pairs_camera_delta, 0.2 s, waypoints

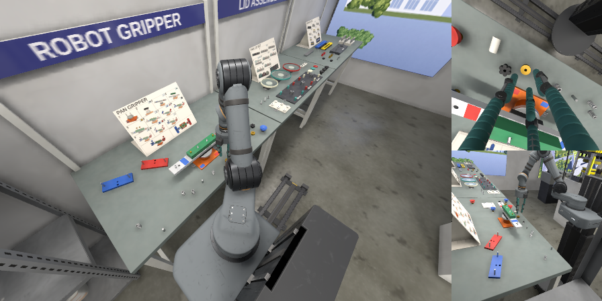R 1 22 921, 0 64 77, 50 66 -56, 42. Base. Camera 793, 0 -64 -77

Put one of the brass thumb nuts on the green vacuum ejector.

position x=+8 y=+9 z=+6 rotation rx=+0.1 ry=+0.5 rz=+0.8 | base forward=+0 left=+0 turn_left=+0.0
